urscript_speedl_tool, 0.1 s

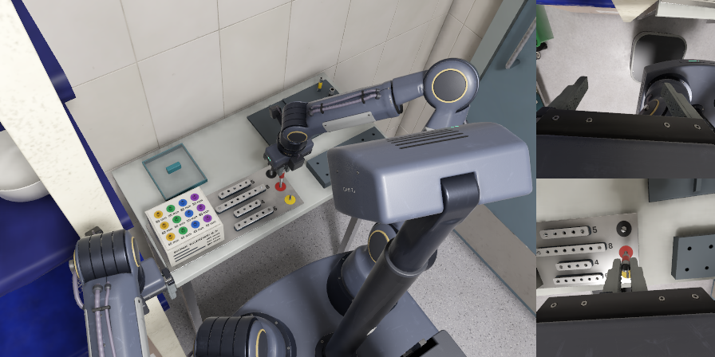R 76 991 671, -8 99 12, 85 0 52, 12. L -194 821 252, 0 100 0, 86 0 52, 110. Base. Camera 1944, 3 84 54, 100 -4 0

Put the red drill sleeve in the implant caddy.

speedl(in_tool([0.002, 0.005, 0.038, 0.00, 0.00, 0.00]), a=5) # right
rq_move(255) # right
speedl(in_tool([0.000, 0.000, 0.000, 0.00, 0.00, 0.00]), a=5) # left
rq_move(0) # left
set_base([0.000, 0.000, 0.00])
